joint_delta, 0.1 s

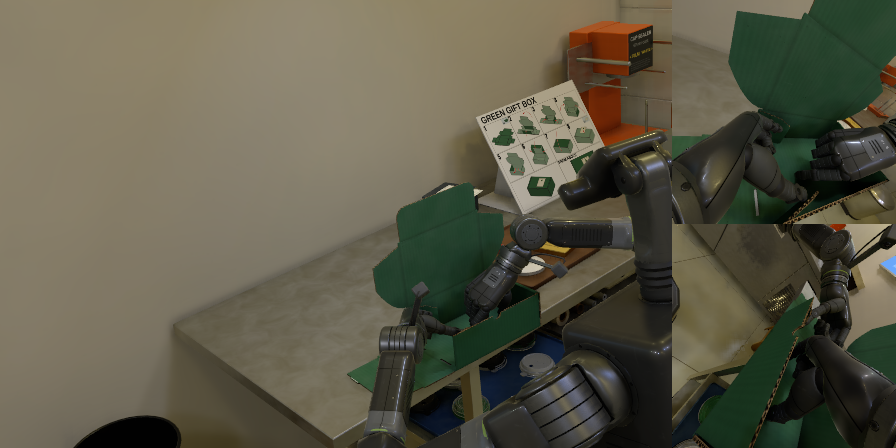R joints 83 46 -71 98 95 -61 -50, 538 -126 15, 27 0 -96, -1 100 0, 56, tips 11 -1 124, 12 95 125, 6 44 72, -10 41 64, -22 40 59. L joints 58 30 -50 102 58 -41 71, 563 -31 59, -6 -88 -47, -100 7 0, 66, tips 16 8 123, 16 -102 125, 6 -44 75, -10 -40 67, -21 -39 60. Torso joints 181. Base. Camera -532 926 914, 77 -51 -38, -60 -79 -14

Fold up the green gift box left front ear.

R492500497495503501491501t505499500i504500501m500500500r500500499l500500500 L496544512505559512457496t499491502i499503500m500500500r500500500l501500500
